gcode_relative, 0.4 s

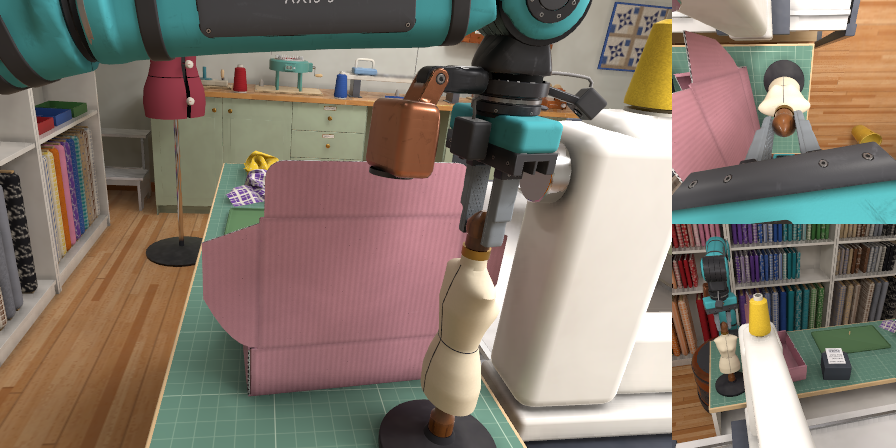R 700 -1 306, 0 0 -100, 23 -97 0, 29. Camera 472 -449 487, 15 92 -37, 99 -13 8

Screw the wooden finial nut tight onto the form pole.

G91 G1 X-0.9 Y-0.2 Z0.0 A0.0 B0.0 C-0.5 S40.0
